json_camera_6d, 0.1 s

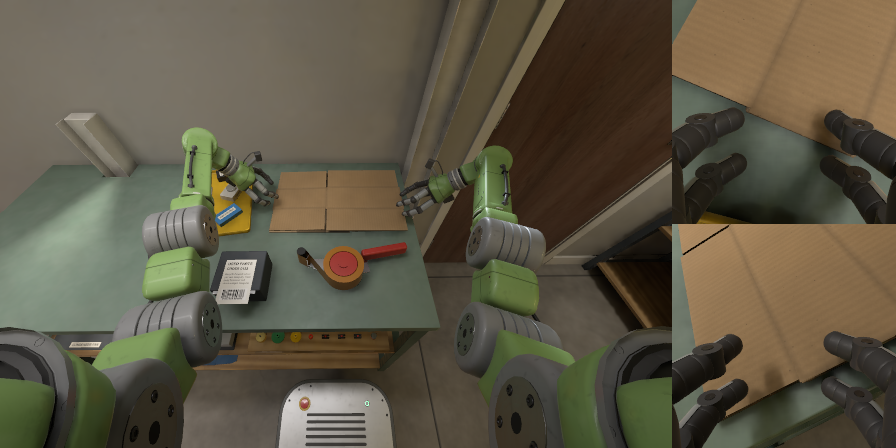R 223 -68 793, -73 35 58, 36 -52 77, 55, tips 18 -36 146, 18 36 147, -18 36 147, -18 -36 147. L -230 -110 840, 49 36 79, 37 73 -57, 55, tips 18 35 147, 18 -35 146, -18 -35 146, -18 35 146. Base. Head 0 52. Camera 1489, 0 -61 -79
{"right": {"position": [0.223, -0.068, 0.793], "rotation": [-0.576, -0.776, -0.256, 0.360, -0.523, 0.773], "gripper": 0.055, "thumb": [0.018, -0.036, 0.146], "index": [0.018, 0.036, 0.147], "middle": [-0.018, 0.036, 0.147], "ring": [-0.018, -0.036, 0.147]}, "left": {"position": [-0.230, -0.110, 0.840], "rotation": [0.785, -0.576, -0.225, 0.373, 0.732, -0.570], "gripper": 0.055, "thumb": [0.018, 0.035, 0.147], "index": [0.018, -0.035, 0.146], "middle": [-0.018, -0.035, 0.146], "ring": [-0.018, 0.035, 0.146]}, "base": [0.000, 0.000, 0.000], "head": [-0.001, 0.908]}

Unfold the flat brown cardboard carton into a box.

{"right": {"position": [0.222, -0.067, 0.795], "rotation": [-0.577, -0.776, -0.256, 0.360, -0.523, 0.773], "gripper": 0.055, "thumb": [0.018, -0.036, 0.146], "index": [0.018, 0.036, 0.147], "middle": [-0.018, 0.036, 0.147], "ring": [-0.018, -0.036, 0.147]}, "left": {"position": [-0.230, -0.108, 0.842], "rotation": [0.785, -0.577, -0.226, 0.374, 0.732, -0.570], "gripper": 0.055, "thumb": [0.018, 0.035, 0.147], "index": [0.018, -0.036, 0.146], "middle": [-0.018, -0.036, 0.146], "ring": [-0.018, 0.036, 0.146]}, "base": [0.000, 0.000, 0.000], "head": [-0.004, 0.907]}
